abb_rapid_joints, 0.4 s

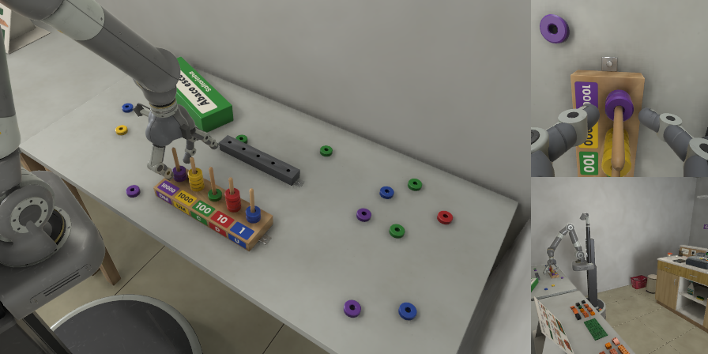R joints -16 9 -6 135 -9 41 -17, 419 65 83, 0 0 -100, 97 25 0, 44, tips 0 -35 175, 30 108 170, 0 32 178, -30 107 170. Torso joints 695. Base. Camera 94 -692 880, 43 53 -73, 77 -64 -2
MoveAbsJ [-15.7,9.4,-5.7,135.0,-9.0,41.2,-16.6], vmax, fine, tool0;
g_MoveTo 43.6;
Set_thumb [0.0,-34.9,175.4];
Set_index [30.3,108.0,169.6];
Set_middle [0.0,32.0,177.6];
Set_ring [-30.3,107.2,170.3];
Set_torso [694.7];
Set_base [0.0,0.0,0.0];

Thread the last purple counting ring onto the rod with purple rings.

MoveAbsJ [-14.6,1.8,-6.6,129.4,-15.0,57.0,-24.0], vmax, fine, tool0;
g_MoveTo 46.6;
Set_thumb [0.0,-35.6,175.3];
Set_index [30.3,123.8,157.7];
Set_middle [0.0,32.9,177.5];
Set_ring [-30.3,123.6,157.3];
